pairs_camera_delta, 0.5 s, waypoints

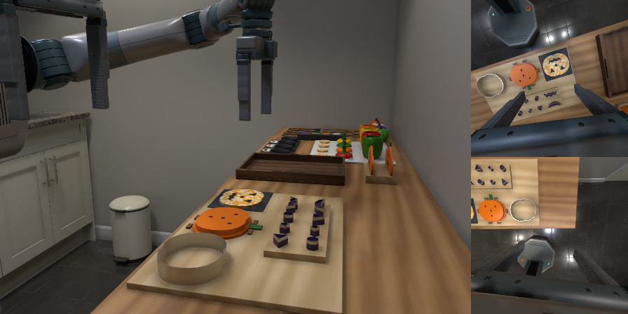R -231 -70 541, 1 98 22, -40 20 -89, 128. L 48 -105 934, 1 98 22, 40 -20 89, 128. Base. Camera 352, -1 -98 -22

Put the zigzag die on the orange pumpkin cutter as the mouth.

R: position x=+1 y=+1 z=+0 rotation rx=+0.1 ry=+0.0 rz=+0.1 | L: position x=+7 y=+5 z=-3 rotation rx=+0.0 ry=-0.5 rz=+0.0 grip=-38 | base forward=+0 left=+0 turn_left=+0.0
